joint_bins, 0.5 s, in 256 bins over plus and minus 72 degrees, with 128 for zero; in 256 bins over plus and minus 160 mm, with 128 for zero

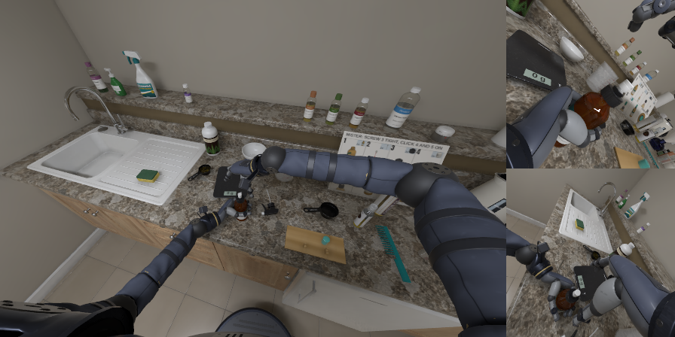R joints 82 16 -95 93 65 -43 27, 515 117 1132, 3 10 -99, 50 86 10, 96, tips 15 -12 123, 23 106 124, 6 101 126, -10 40 66, -21 39 59. L joints 5 21 -22 77 124 -32 -20, 522 83 980, 10 -99 -11, -99 -11 5, 19, tips 15 -21 124, 21 -58 124, 4 -51 123, -12 -60 121, -27 -74 109. Torso joints 902. Base. Head 8 45. Camera 130 11 1616, 70 10 -71, 14 -99 0

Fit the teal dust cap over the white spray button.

131 137 129 137 132 125 126 202 128 141 129 128 118 129 128 119 128 128 128 128 128 128 128 128 128 128 128 128 128 128 7 129 118 125 128 133 126 128 130 127 128 130 127 127 128 128 128 128 128 128 128 128
